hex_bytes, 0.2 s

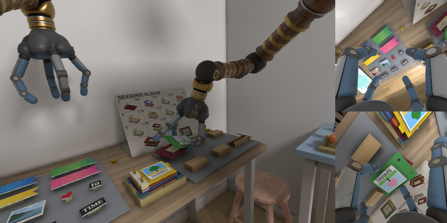R 44 241 610, -36 93 9, -53 -28 80, 85, tips 0 -51 179, 139 0 164, 0 53 179, -139 0 164. L -337 12 485, 0 100 6, 71 -4 70, 113, tips 0 67 179, 65 0 179, 0 -65 179, -65 0 179. Base. Camera 1125, -2 19 98, 100 8 0

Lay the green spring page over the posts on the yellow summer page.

A1C72F82382081E819A4880080080080080080080080080080080080080080080080080080078F8007D57F87D28007FA80082E7FA82E8007FA800800800
